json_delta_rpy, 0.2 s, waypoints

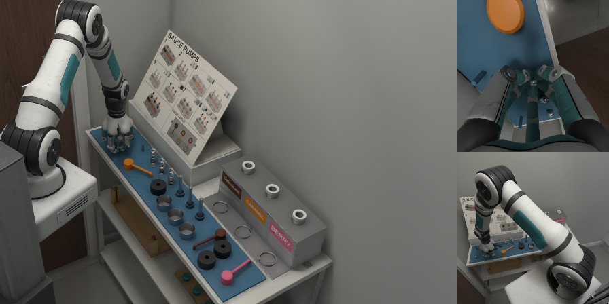R 548 196 27, 0 0 -100, 9 100 0, 10, tips 0 -13 146, 13 -4 146, 8 11 146, -8 11 146, -12 -4 146. Base. Camera -564 -906 1330, 66 39 -64, 57 -82 9

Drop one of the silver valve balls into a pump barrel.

{"arm": {"position": {"x": 0.6, "y": -19.3, "z": 21.0}, "rotation": {"roll": 0.1, "pitch": 0.0, "yaw": 0.0}, "grip": 0.00, "thumb": {"thumb_x": 0.0, "thumb_y": 8.6, "thumb_z": -4.8}, "index": {"index_x": -11.7, "index_y": 3.6, "index_z": -6.9}, "middle": {"middle_x": -7.7, "middle_y": -9.6, "middle_z": -7.5}, "ring": {"ring_x": 8.1, "ring_y": -10.9, "ring_z": -7.0}, "little": {"little_x": 11.5, "little_y": 3.5, "little_z": -6.7}}, "base": {"forward": 0.0, "left": 0.2, "turn_left": 0.0}}
